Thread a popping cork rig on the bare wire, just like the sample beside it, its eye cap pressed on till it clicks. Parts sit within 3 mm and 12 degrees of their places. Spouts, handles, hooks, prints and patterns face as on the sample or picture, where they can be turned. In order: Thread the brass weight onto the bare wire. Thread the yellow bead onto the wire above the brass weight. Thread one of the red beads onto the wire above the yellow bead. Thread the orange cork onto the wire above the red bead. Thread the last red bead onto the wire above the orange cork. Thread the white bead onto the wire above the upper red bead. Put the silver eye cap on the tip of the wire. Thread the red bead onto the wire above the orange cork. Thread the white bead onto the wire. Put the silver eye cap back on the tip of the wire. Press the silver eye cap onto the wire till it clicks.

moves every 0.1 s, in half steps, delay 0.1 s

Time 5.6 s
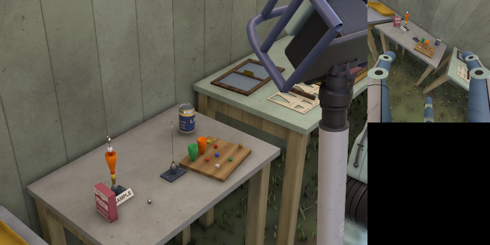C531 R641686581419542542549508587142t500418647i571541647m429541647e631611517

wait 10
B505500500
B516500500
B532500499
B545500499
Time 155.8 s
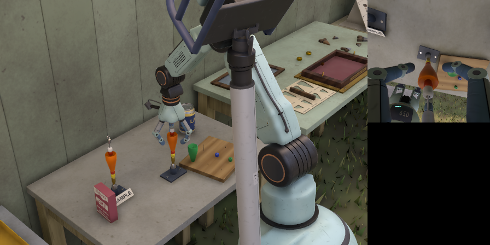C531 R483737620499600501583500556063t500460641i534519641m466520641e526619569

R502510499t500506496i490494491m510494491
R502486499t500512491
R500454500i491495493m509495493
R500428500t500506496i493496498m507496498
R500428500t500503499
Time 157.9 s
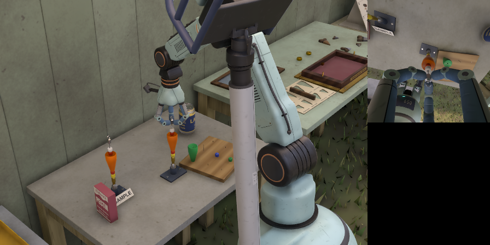C531 R483721619500600500583500556012t500486633i512507633m488507633e531613563

Rt500499500i499500500m502499500
Rt500502498i497498497m502498497
Rt500505497i496498496m504498496
Rt500504498i497498497m502499497
Ri498499498m502499498
Rt500502499
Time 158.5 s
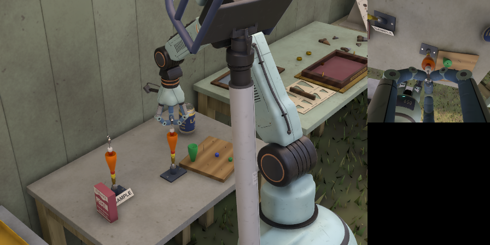C531 R483721619500600500583500556009t500487632i510506632m489506632e531613563

hold
hold
R500496500i497498498m503498498
R500494500
hold
Rt500503498i497497498
Rm504498498
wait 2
Rt500502499i498499499m502499499
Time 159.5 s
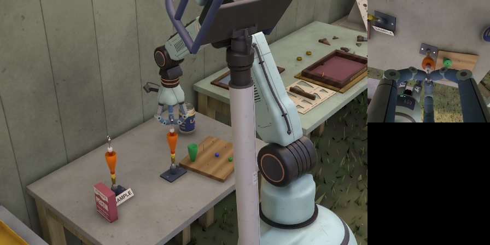C531 R483720619500600500583500556010t500486633i511506633m489506633e531613562

Rt500501500i499500500m500500499
Rt500498500i502501500m498501500
Rt500496500i504502500m496502500
Rt500493499i507504499m494504499
Rm495503500
Rt500497500i503502500
hold
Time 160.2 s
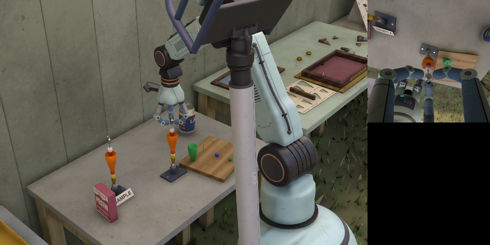C531 R483720619500600500583500556023t500480633i516509632m484509632e531613562

hold
hold
R500484500t500489501i510506500m490506500
R502464499t500485506i520512513m480511513
R505444493503500501500t500481512m482510513
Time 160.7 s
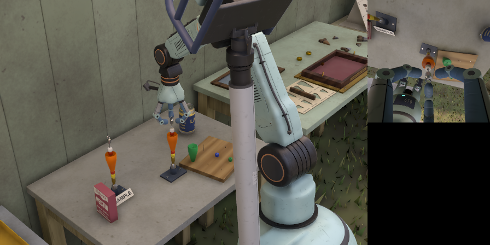C531 R483718620500600500583500556036t500473634i522513633m478513633e532613562

R513432486505500504500t500488510
R522446474513500511500
R529466466522500520500
R534478458527500524500
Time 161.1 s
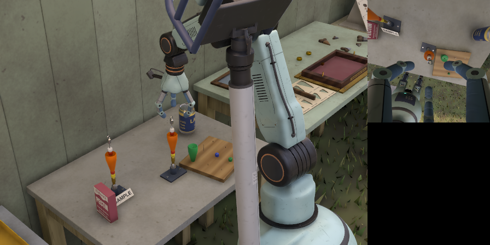C531 R486706616494600508583501556069t500459646i537522645m463521646e539607553

R538482454529500523500t500499500
R540484453529500523500t500499500
R538484454527500524500
R536484455526500522500
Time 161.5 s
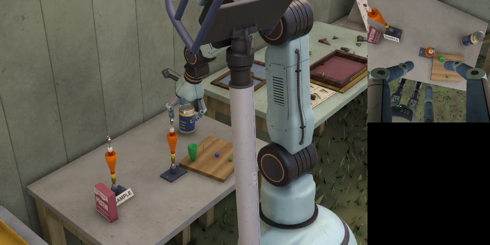C531 R494702607476593529583504556070t500457646i537522645m463521646e556600534

R534486458524500519500
R525490470517500514500
R515494482510500510500
R507498492505500504500
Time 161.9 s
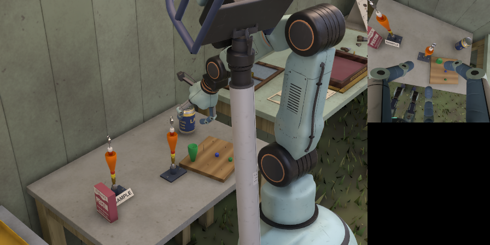C531 R500699599464583543582507557070t500457646i537522645m463521646e569599517

hold
R500500500500500500500
hold
hold
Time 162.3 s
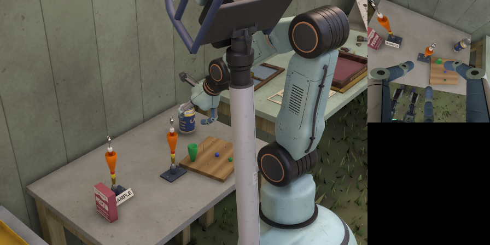C531 R501698599463582544582507557070t500457646i537522645m463521646e571600515

hold
hold
hold
hold
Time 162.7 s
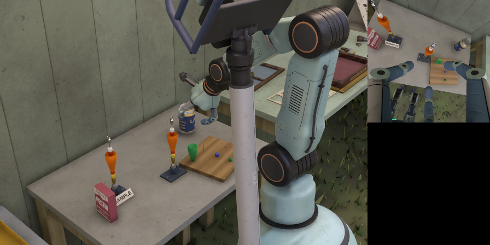C531 R501698599463582544582507557070t500457646i537522645m463521646e571600515

hold
hold
hold
hold
